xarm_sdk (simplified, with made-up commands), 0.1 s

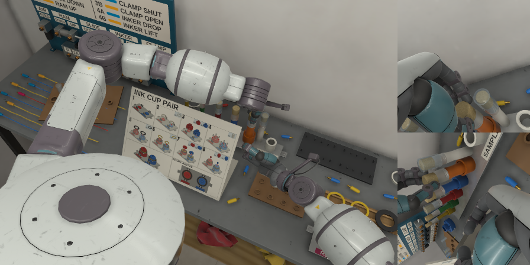R 631 4 190, -2 97 26, 45 24 -86, 11, tips 24 36 133, 26 80 136, 9 55 93. L 790 40 163, 1 0 -100, -92 -40 0, 22, tips 21 -36 153, 34 -78 154, 8 -79 154. Base. Camera 40 -209 1059, 51 33 -80, 55 -84 1
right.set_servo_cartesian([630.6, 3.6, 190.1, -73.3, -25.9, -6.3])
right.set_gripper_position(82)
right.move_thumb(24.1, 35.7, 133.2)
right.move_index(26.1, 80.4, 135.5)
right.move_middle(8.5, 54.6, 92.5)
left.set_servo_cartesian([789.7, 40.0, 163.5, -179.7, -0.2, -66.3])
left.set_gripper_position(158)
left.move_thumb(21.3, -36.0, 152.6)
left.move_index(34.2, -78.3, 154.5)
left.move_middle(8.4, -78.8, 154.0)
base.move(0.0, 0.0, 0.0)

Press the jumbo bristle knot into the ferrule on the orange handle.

right.set_servo_cartesian([630.7, 4.0, 190.0, -73.4, -25.7, -6.3])
right.set_gripper_position(81)
right.move_thumb(24.1, 36.4, 133.2)
right.move_index(26.1, 80.3, 135.5)
right.move_middle(8.5, 54.6, 92.6)
left.set_servo_cartesian([789.6, 40.0, 163.3, -179.8, -0.2, -66.3])
left.set_gripper_position(164)
left.move_thumb(21.3, -35.6, 152.5)
left.move_index(35.2, -79.3, 154.5)
left.move_middle(8.4, -79.8, 154.0)
base.move(-0.1, 0.0, 0.0)
